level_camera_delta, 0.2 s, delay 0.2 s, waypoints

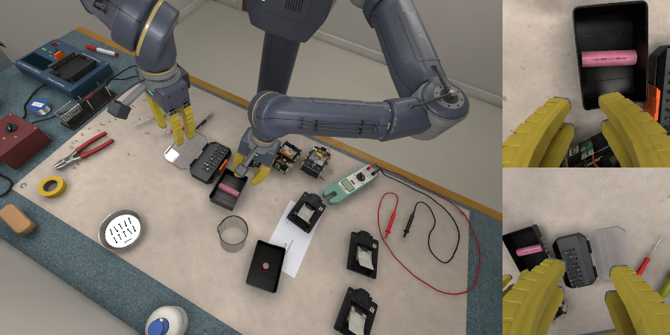R -137 449 355, 0 100 0, -68 0 73, 43. L 43 608 330, -14 99 -9, -91 -10 40, 27. Camera 660, 7 86 50, 100 -8 0

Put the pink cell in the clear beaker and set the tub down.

R500500501500500500499 L502532500500500500499
